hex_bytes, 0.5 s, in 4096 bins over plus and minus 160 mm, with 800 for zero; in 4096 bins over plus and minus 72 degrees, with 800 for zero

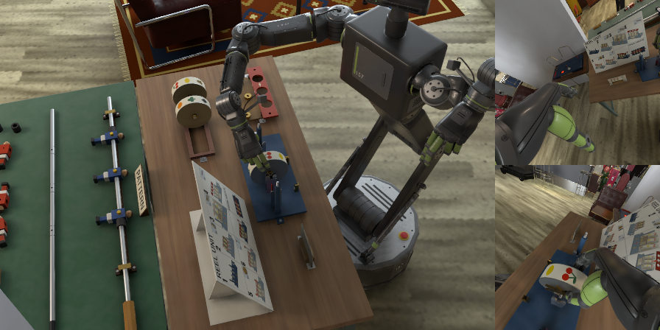R -10 1403 1172, 34 94 10, 22 2 -98, 49, tips 15 14 124, 23 78 126, 6 78 125, -10 40 63, -22 39 57. L 442 1085 925, 0 100 0, 80 0 61, 96, tips 15 12 123, 24 -105 124, 6 -106 125, -10 -40 67, -21 -39 59. Base. Camera 2392, -3 77 63, 100 4 0

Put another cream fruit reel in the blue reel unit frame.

8317F57858008008008247FF80D7FD80C7F98018008008008037FD8138077F3816800800800800800800000800800800800800800800800800800800800800800800800800800
